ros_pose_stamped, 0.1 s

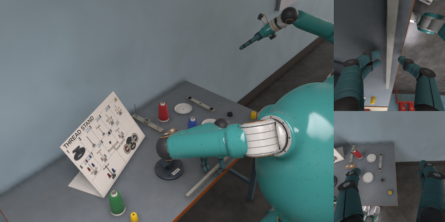R 538 -289 432, 69 14 -71, 20 -98 0, 126, tips 0 -75 146, 12 74 147, -12 74 147. L 296 170 26, -5 24 -97, -98 -19 0, 38, tips 0 29 146, 12 -27 147, -12 -27 147. Base. Camera -363 830 1088, 66 -44 -61, -58 -81 -5
right_pose: {position: {x: 0.5379, y: -0.2892, z: 0.4325}, orientation: {x: -0.919, y: -0.094, z: -0.382, w: 0.039}}
right_gripper: {position: 0.1261}
right_thumb: {thumb_x: 0.0000, thumb_y: -0.0750, thumb_z: 0.1455}
right_index: {index_x: 0.0115, index_y: 0.0737, index_z: 0.1467}
right_middle: {middle_x: -0.0115, middle_y: 0.0737, middle_z: 0.1467}
left_pose: {position: {x: 0.2957, y: 0.1698, z: 0.0256}, orientation: {x: -0.764, y: 0.633, z: 0.096, w: 0.080}}
left_gripper: {position: 0.0382}
left_thumb: {thumb_x: 0.0000, thumb_y: 0.0285, thumb_z: 0.1457}
left_index: {index_x: 0.0115, index_y: -0.0267, index_z: 0.1466}
left_middle: {middle_x: -0.0115, middle_y: -0.0267, middle_z: 0.1466}
base: {forward: 0.0000, left: 0.0000, turn_left: 0.000}

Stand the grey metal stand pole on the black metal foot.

right_pose: {position: {x: 0.5377, y: -0.2893, z: 0.4325}, orientation: {x: -0.919, y: -0.094, z: -0.382, w: 0.038}}
right_thumb: {thumb_x: 0.0000, thumb_y: -0.0749, thumb_z: 0.1456}
right_index: {index_x: 0.0115, index_y: 0.0736, index_z: 0.1468}
right_middle: {middle_x: -0.0115, middle_y: 0.0736, middle_z: 0.1468}
left_pose: {position: {x: 0.2947, y: 0.1698, z: 0.0176}, orientation: {x: -0.764, y: 0.633, z: 0.095, w: 0.080}}
left_thumb: {thumb_x: 0.0000, thumb_y: 0.0284, thumb_z: 0.1460}
left_index: {index_x: 0.0115, index_y: -0.0269, index_z: 0.1470}
left_middle: {middle_x: -0.0115, middle_y: -0.0269, middle_z: 0.1470}
